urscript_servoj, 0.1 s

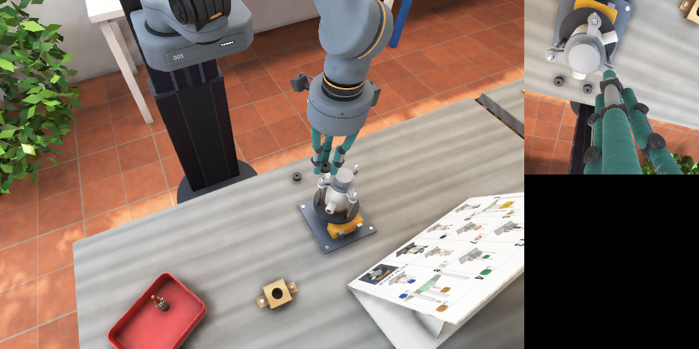R joints -18 -1 33 99 -15 56 -58, 574 168 1057, 0 -1 -100, 88 -47 0, 23. Torso joints 884. Base. Camera 894 -88 1581, -55 20 -81, 39 92 -4
servoj([-0.3062, -0.0198, 0.5831, 1.7211, -0.2687, 0.9787, -1.0144])
rq_move(209)
set_torso([0.884])
set_base([0.000, 0.000, 0.0000])

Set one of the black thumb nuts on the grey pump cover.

servoj([-0.3077, -0.0182, 0.6263, 1.7332, -0.2507, 0.9147, -0.9945])
rq_move(226)
set_base([0.000, 0.000, -0.0004])
